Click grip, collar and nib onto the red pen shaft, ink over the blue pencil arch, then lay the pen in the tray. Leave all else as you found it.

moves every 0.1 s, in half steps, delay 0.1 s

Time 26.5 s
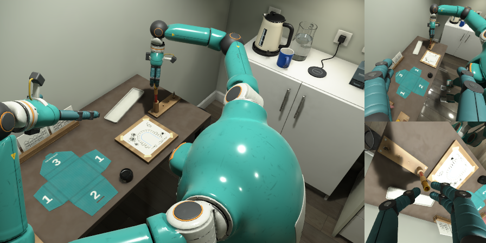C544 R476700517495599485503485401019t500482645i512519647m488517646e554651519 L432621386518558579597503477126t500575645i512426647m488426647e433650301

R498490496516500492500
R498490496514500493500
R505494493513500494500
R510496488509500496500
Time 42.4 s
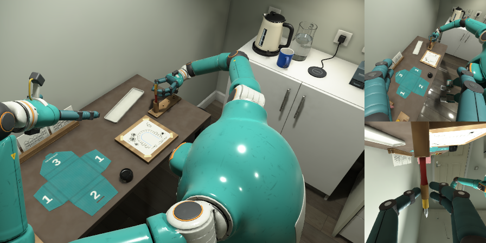C544 R479712517433500426574500433016t500483645i512516646m488516646e563670518 L432621387518558579597503476126t500575645i512426647m488426647e433650301

Rt500499500i500499500m500496500
Rt500501500i500499500m500499500
Rt500510496i500492497m500494497
Rt500519492i500486494m500489495
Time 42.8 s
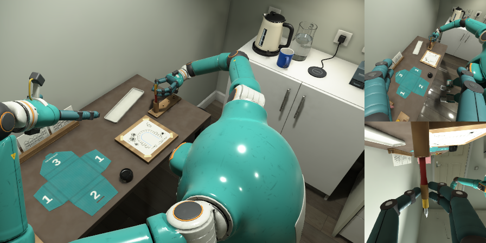C544 R479712517433500426574500433013t500483646i512514647m488514647e563670517 L432621386518558579597503476126t500575645i512426647m488426647e433650301

Rt500523488i500482491m500484492
Rt500522489i500482492m500484493
Rm500484493
hold
R500498500
R500482500
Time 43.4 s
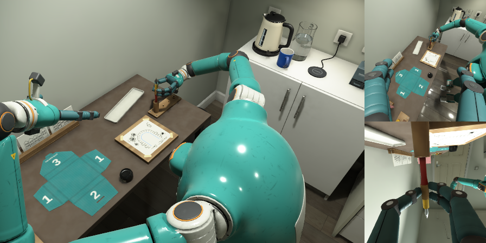C544 R479712517433500426574500433010t500486645i512512646m488513646e563670518 L432621386518558579597503477126t500575645i512426647m488426647e433650301

R500460500
R500432500
R499416498
R499416494504500505500
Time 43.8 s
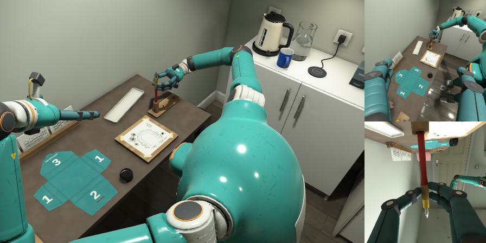C544 R479701517433500426574500433010t500486645i512512646m488513646e566663518 L432621387518558579597503476126t500575645i512426647m488426647e433650301

R496432487512498512500
R491460473525494523500
R487488460535492534500
R484502450543492543500
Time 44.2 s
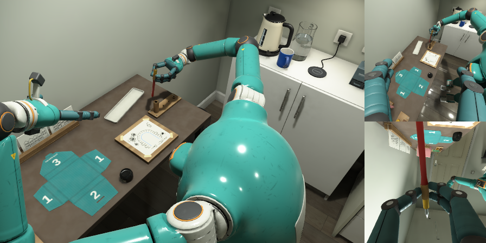C544 R477689511435502424574524437010t500486645i512512646m488513646e570653517 L432621386518558579597503476126t500575645i512426647m488426647e433650301

R483502446548490548500
R483502442551488551500e496488500
R482504440550488551500e496490500
R480502441550488551500
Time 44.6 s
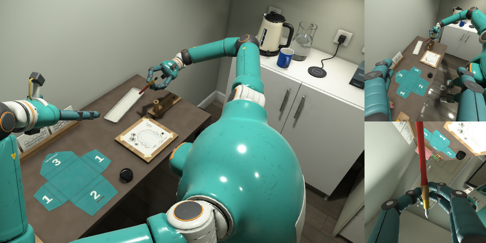C544 R473690498439507421559570460010t500486645i512512646m488513646e570650517 L432621386518558580597503477126t500575645i512426647m488426647e433650301

R481508438550486551500
R481506438547484550500
R479506439545484551500
R478508437546482553500
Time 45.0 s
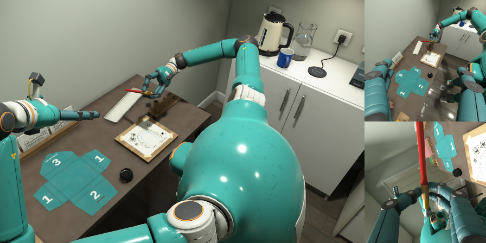C544 R469691484444512418527596496010t500486645i512512646m488513646e569653518 L432621387518558579597503476126t500575645i512426647m488426647e433650301

R480510436543482552500
R481510434543480552500
R480512432543480552500
R477514431542480553500
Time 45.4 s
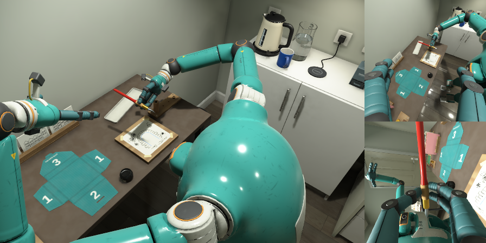C544 R464694470450519416486594529010t500486645i512512646m488513646e565659518 L432621387518558579597503477126t500575645i512426647m488426647e433650301

R476518429542478553500
R476520427542476553500
R475524421540474554500e455538500
R473530413539472552500
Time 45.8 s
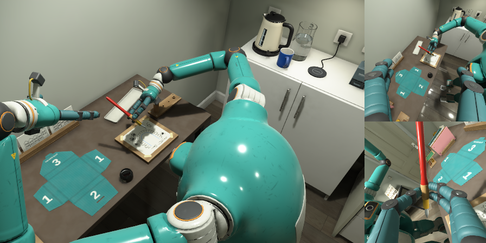C544 R460698455455525414448571547010t500486645i512512646m488513646e560666518 L432621387518558579597503477126t500575645i512426647m488426647e433650301

R471536405538472550500
R466540399536472547500
R467548396532472538500
R469548404524478526500
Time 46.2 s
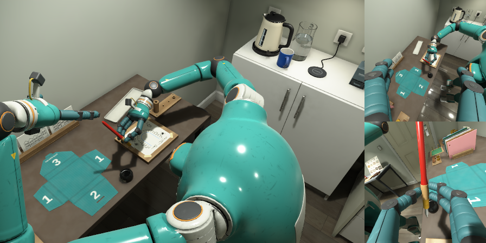C544 R452708430465535413416528546010t500486645i512512646m488513646e540679515 L433621387518558579597503477126t500575645i512426647m488426647e433650301

R475544421518484514500e428516475
R481534443512490507500e444506481
R489522463507494505500e464504486
R496512482e483504493
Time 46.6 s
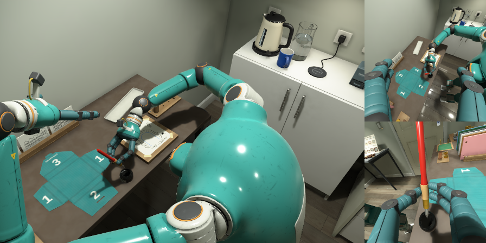C544 R448716417470540414410517540010t500486645i512512646m488513646e528682510 L432621386518558579597503477126t500575645i512426647m488426647e433651301

hold
R501500502502500499500
hold
R500500500
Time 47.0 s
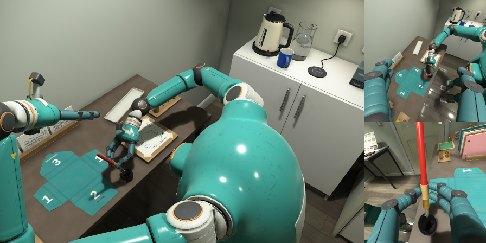C544 R448716416470541414410516539010t500486645i512512646m488513646e527682510 L432621387518558579597503477126t500575645i512426647m488426647e433650301

R500502500
R507512501
R512526503
R514538506
R512544510
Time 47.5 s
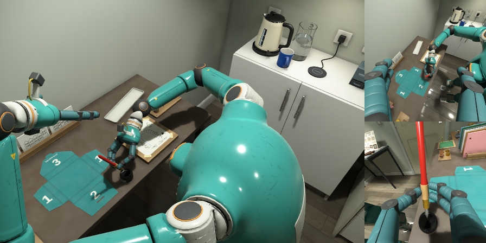C544 R450720416470541414410516539010t500486645i512512646m488513646e529684510 L432621386518558579597503477126t500575645i512426647m488426647e433651301

R509538509
R505528506
R502514504
hold
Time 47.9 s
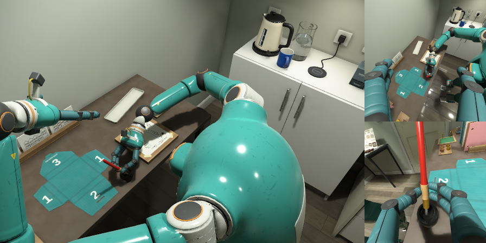C544 R451727418470541414410516539010t500486645i512512646m488513646e531688509 L432621387518558579597503477126t500575645i512426647m488426647e433651301

hold
R498484496
R495464494
R492446493
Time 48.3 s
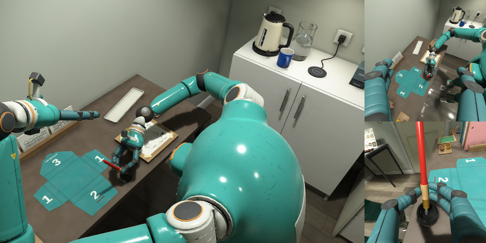C544 R451725418470541414410516539010t500486645i512512646m488513646e531686509 L432621387518558579597503476126t500575645i512426647m488426647e433650301

R494438496502502499500
R505448520508506498500
R519464548513510498500e532428529
R532484575519516497500e556420533
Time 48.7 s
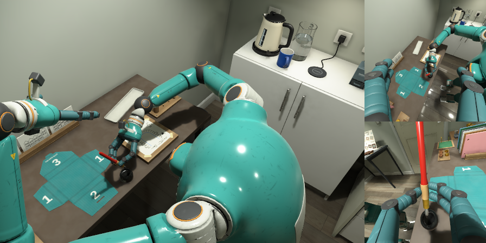C544 R451714420467545417411515543010t500486645i512512646m488513646e533674514 L432621386518558579597503476126t500575645i512426647m488426647e433650301

R540500592525520497500
R544514599529520495500
R541518598527520496500
R537528584524516495500
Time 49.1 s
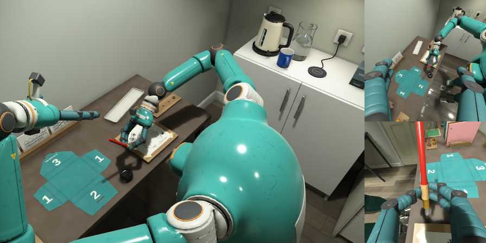C544 R459715441457561433419507558010t500486645i512512646m488513646e549658519 L432621387518558580597503476126t500575645i512426647m488426647e433650301

R531530572521514497500
R523528551514510497500
R515522535510506497500
R506512517506504499500
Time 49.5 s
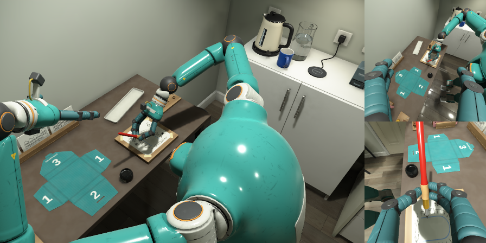C544 R465721455453569445425501566010t500486645i512512646m488513646e555653519 L432621387518558580597503476126t500575645i512426647m488426647e433650301

hold
R500500500
hold
R503500501
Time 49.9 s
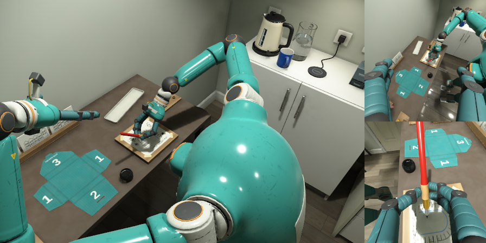C544 R466723457452571448426500567010t500486645i512512646m488513646e556652519 L432621386518558579597503477126t500575645i512426647m488426647e433650301

R514504506
R528508511
R538512515
R541516516501500497500
